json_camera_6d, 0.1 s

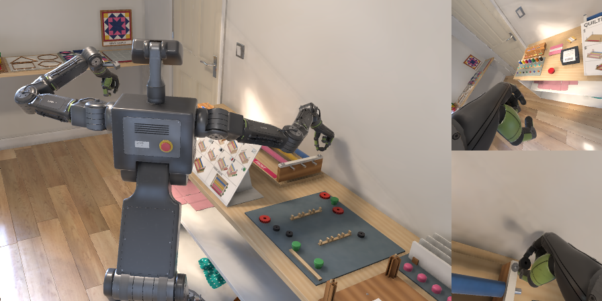R 456 -14 2140, -5 90 44, 97 -6 24, 11, tips 15 28 124, 15 64 125, 7 45 63, -10 43 56, -22 41 51. L -504 -243 1995, -5 90 44, -31 40 -86, 16, tips 17 -26 107, 17 -69 108, 6 -44 74, -10 -40 66, -22 -39 60. Base. Camera 1857, 6 -90 -44
{"right": {"position": [0.456, -0.014, 2.140], "rotation": [-0.240, -0.436, 0.867, 0.969, -0.059, 0.238], "gripper": 0.011, "thumb": [0.015, 0.028, 0.124], "index": [0.015, 0.064, 0.125], "middle": [0.007, 0.045, 0.063], "ring": [-0.010, 0.043, 0.056], "little": [-0.022, 0.041, 0.051]}, "left": {"position": [-0.504, -0.243, 1.995], "rotation": [0.949, 0.179, -0.259, -0.311, 0.403, -0.861], "gripper": 0.016, "thumb": [0.017, -0.026, 0.107], "index": [0.017, -0.069, 0.108], "middle": [0.006, -0.044, 0.074], "ring": [-0.010, -0.040, 0.066], "little": [-0.022, -0.039, 0.060]}, "base": [0.000, 0.000, 0.000]}

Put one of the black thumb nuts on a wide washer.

{"right": {"position": [0.453, -0.008, 2.145], "rotation": [-0.239, -0.437, 0.867, 0.969, -0.059, 0.238], "gripper": 0.000, "thumb": [0.016, 0.040, 0.121], "index": [0.017, 0.053, 0.122], "middle": [0.007, 0.044, 0.063], "ring": [-0.010, 0.043, 0.056], "little": [-0.021, 0.041, 0.052]}, "left": {"position": [-0.504, -0.243, 1.995], "rotation": [0.949, 0.178, -0.259, -0.311, 0.403, -0.861], "gripper": 0.016, "thumb": [0.017, -0.026, 0.107], "index": [0.017, -0.069, 0.108], "middle": [0.006, -0.044, 0.074], "ring": [-0.010, -0.040, 0.066], "little": [-0.021, -0.039, 0.059]}, "base": [0.000, 0.000, 0.000]}
